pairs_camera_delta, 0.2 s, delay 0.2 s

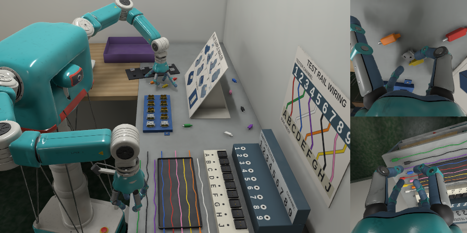R -122 235 879, -2 81 58, 83 -31 46, 33, tips 0 -23 123, 22 0 123, 0 23 123, -23 0 123. L -76 -183 1717, -1 81 58, 51 -50 70, 34, tips 0 24 111, 97 0 108, 0 -24 111, -93 0 112. Base. Camera 870, 2 -81 -58

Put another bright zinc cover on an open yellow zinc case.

R: position x=+0 y=+0 z=+0 grip=+1 thumb thumb_x=+0 thumb_y=+0 thumb_z=+0 index index_x=+0 index_y=+0 index_z=+0 middle middle_x=+0 middle_y=+0 middle_z=+0 ring ring_x=+1 ring_y=+0 ring_z=+0 | L: position x=+1 y=+9 z=+4 rotation rx=+9.8 ry=+1.3 rz=-6.1 thumb thumb_x=+0 thumb_y=+0 thumb_z=+0 index index_x=+0 index_y=+0 index_z=+0 middle middle_x=+0 middle_y=+0 middle_z=+0 ring ring_x=-3 ring_y=+0 ring_z=-3 | base forward=+0 left=+0 turn_left=+0.0
